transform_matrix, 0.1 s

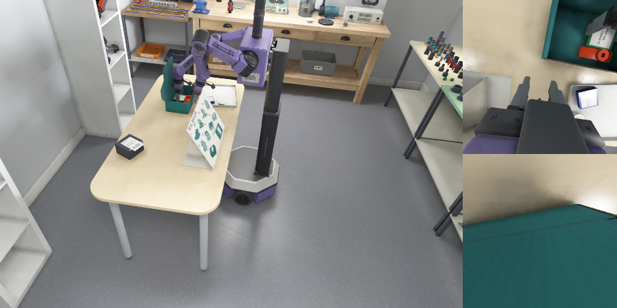R 572 -22 26, 1 0 -100, 4 -100 0, 83. L 402 142 132, 25 1 -97, 4 -100 0, 40. Base. Camera -129 1954 1315, 11 -74 -66, -98 -19 6
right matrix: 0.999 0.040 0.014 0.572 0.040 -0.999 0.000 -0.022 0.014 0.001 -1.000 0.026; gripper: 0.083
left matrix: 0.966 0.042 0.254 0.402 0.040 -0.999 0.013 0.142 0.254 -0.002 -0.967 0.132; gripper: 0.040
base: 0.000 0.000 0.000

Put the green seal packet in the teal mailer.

right matrix: 0.999 0.040 0.020 0.572 0.040 -0.999 0.000 -0.022 0.020 0.001 -1.000 0.021; gripper: 0.074
